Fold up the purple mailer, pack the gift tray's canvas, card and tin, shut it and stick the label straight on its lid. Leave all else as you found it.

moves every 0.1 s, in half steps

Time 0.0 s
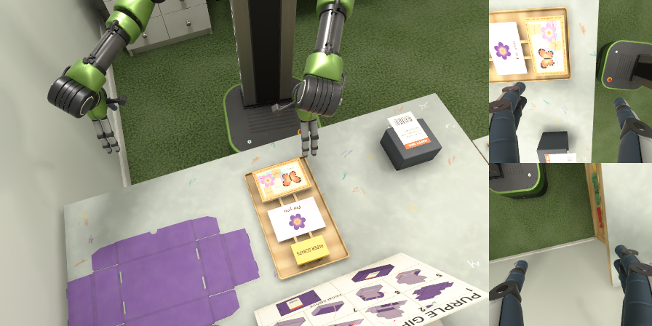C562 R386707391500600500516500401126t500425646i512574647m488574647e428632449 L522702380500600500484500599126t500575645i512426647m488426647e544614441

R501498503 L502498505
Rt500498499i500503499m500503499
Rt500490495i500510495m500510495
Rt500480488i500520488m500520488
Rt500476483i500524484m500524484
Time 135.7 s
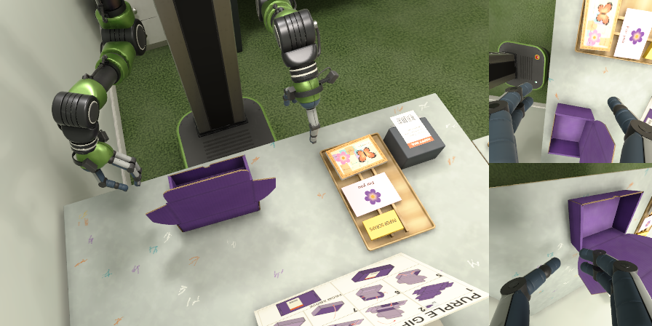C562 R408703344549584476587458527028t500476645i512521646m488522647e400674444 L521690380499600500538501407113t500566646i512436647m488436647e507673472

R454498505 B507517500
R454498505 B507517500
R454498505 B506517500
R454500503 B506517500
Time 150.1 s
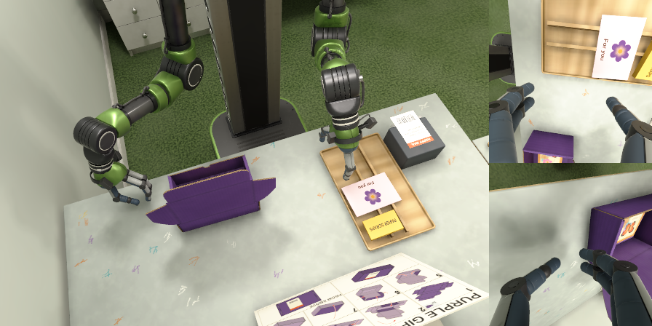C562 R407728343549584476587458527028t500476645i512521646m488522647e436698434 L546713362498600504533504406108t500563645i512438647m488438646e547695453

L612526384
L591522403495498496500
L560512438
hold
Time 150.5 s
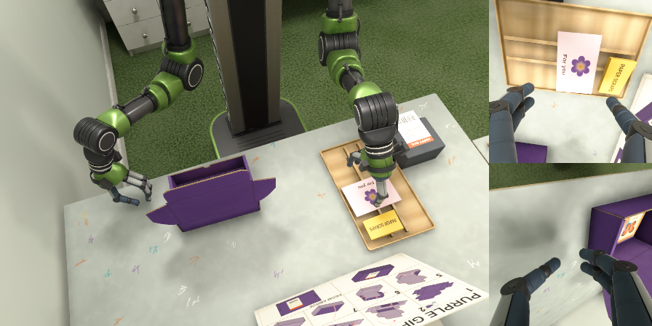C562 R407728343548584476587458527028t500476645i512521646m488522647e436698434 L562717345499600502534502406108t500563645i512438647m488438646e551691442

hold
hold
hold
L499534508
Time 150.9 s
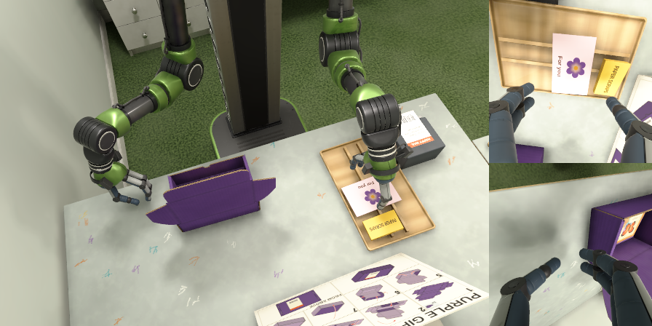C562 R407728343549584476587458527028t500476645i512521646m488522647e436698434 L563717344500600501534501406108t500563645i512438647m488438646e551691441

L500566513
L499590516
L499588515
L500576513
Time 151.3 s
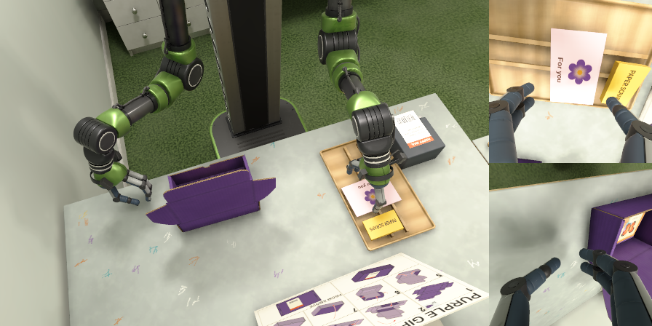C562 R407728343549584476587458527028t500476645i512521646m488522647e436698434 L563729346500600502534502406108t500563645i512438647m488438646e551693446

L499558508
L501536503
L503516497
L504504495
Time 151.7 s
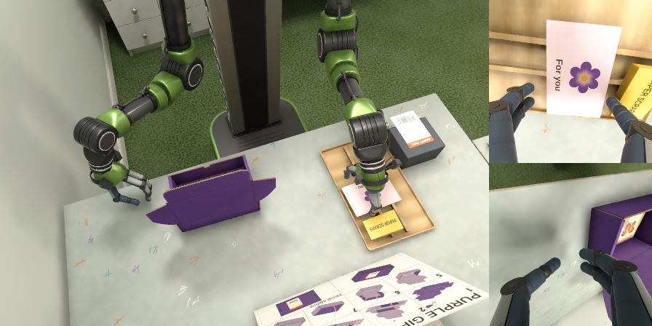C562 R407728343549584476587458527028t500476645i512521646m488522647e436698434 L563737346500600501534501406108t500563645i512438647m488438646e551693448

L504500495
L501504496
L501508498
L500514500
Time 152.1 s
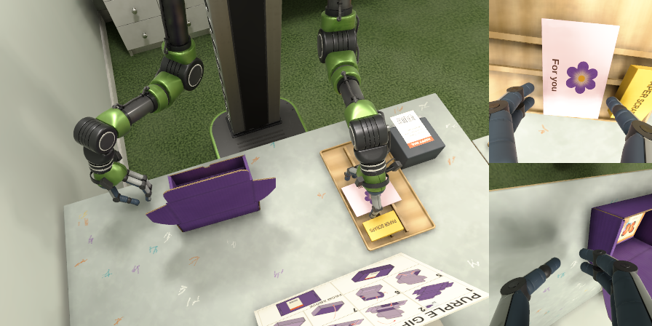C562 R407728343549584476587458527028t500476645i512521646m488522647e436698434 L563737345500600501534501406108t500563645i512438647m488438646e551693447

L501514503
L501512504
hold
hold
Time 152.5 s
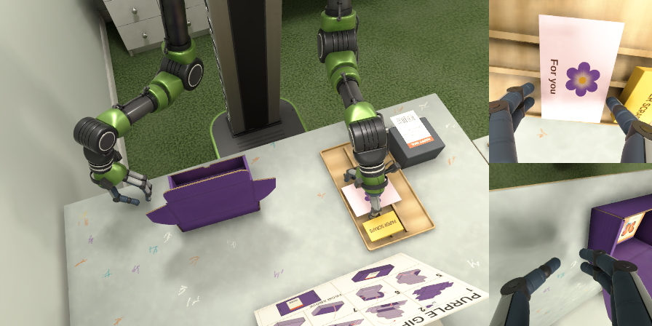C562 R407728343549584476587458527028t500476645i512521646m488522647e436698434 L563740346500600501534501406108t500563645i512438647m488438646e551693447

hold
Lt500495500i500503500m500505500
Lt500487500i500511500m500512500
Li500511500m500512500
Lt500498500i500501500m500501500
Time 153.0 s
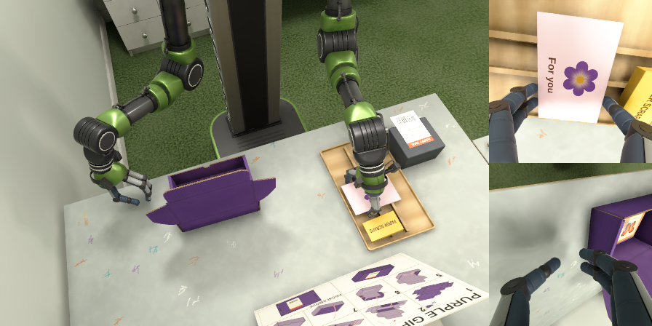C562 R407728343549584476587458527028t500476645i512521646m488522647e436698434 L563740346500600501534501406092t500555645i512446647m488446646e551693447

Lt500496501i500501501m500503501
Lt500495501i500502501m500504501
Lt500494500i500504500m500506500
Lt500495500i500504500m500506500
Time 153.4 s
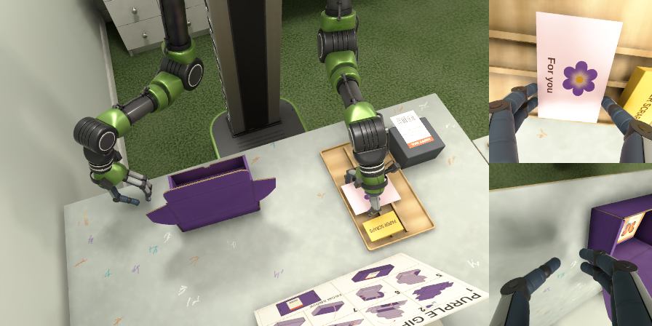C562 R407728343549584476587458527028t500476645i512521646m488522647e436698434 L563740346500600501534501406092t500554646i512445647m488445647e551693447

hold
hold
L502486501
L499470502
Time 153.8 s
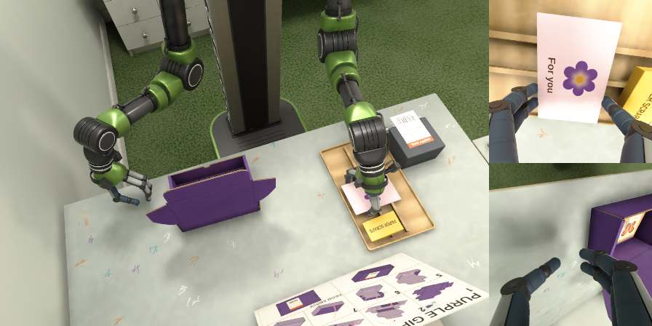C562 R407728343549584476587458527028t500476645i512521646m488522647e436698434 L563739345500600501534501406091t500554645i512446647m488446646e551693447

L495430509
L483400519498500499500
L454396546
L426416572
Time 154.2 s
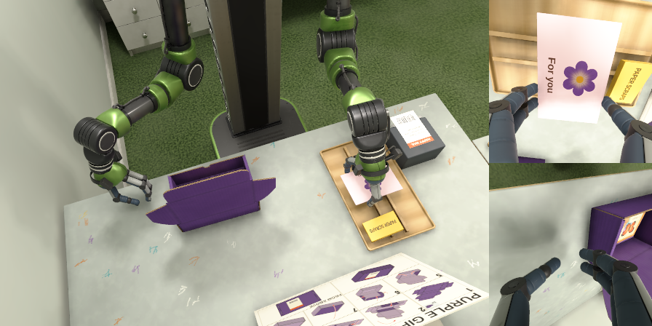C562 R407728343549584476587458527028t500476645i512521646m488522647e436698434 L559724349500600500534500406091t500554645i512446647m488446646e550693448

L406438594500502500500
L397450600
L388456597502504501500
L380462583
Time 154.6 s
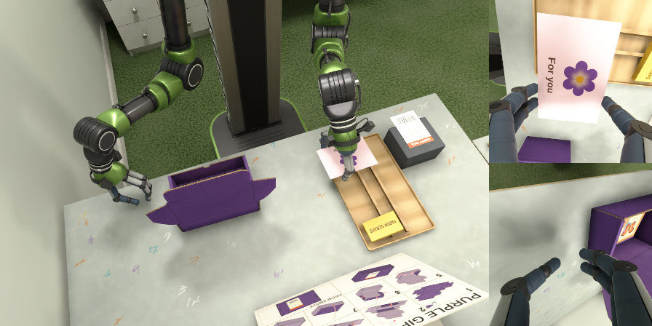C562 R407728343549584476587458527028t500476645i512521646m488522647e436698434 L542716365501600500532499405091t500554645i512446647m488446646e546696458

L368470556502504501500
L359478527
L351486503
L349490490499504502500
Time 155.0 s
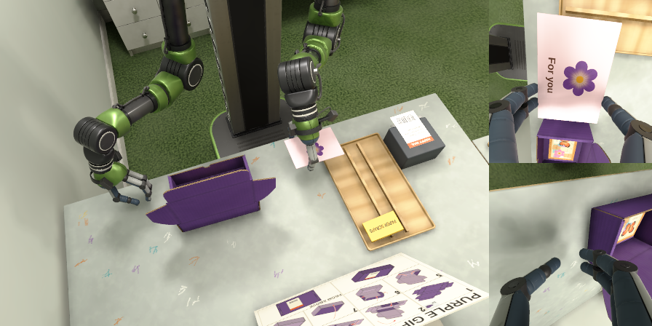C562 R407728343548584476587458527028t500476645i512521646m488522647e436698434 L519712369501600500531500405091t500554645i512446647m488446646e541696459

L347492485
L347492483499504502500
L349492483
L350492482
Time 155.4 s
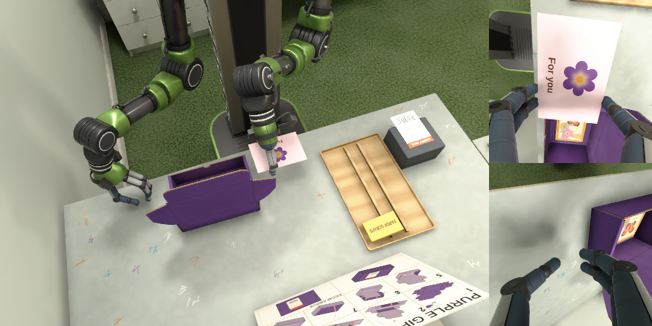C562 R407728343548584476587458527028t500476645i512521646m488522647e436698434 L494711366501600500529500404091t500554645i512446647m488446646e531693450

L350496473499504502500
L354498462
L360504447499504502500
L366508434
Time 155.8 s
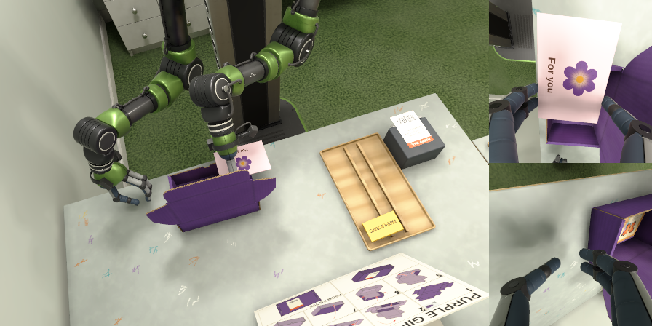C562 R407728343548584476587458527028t500476645i512521646m488522647e436698434 L470712359501600500528500404091t500554645i512446647m488446646e518685441

L371512426
L380518424
L415538445
L455564472499500502500
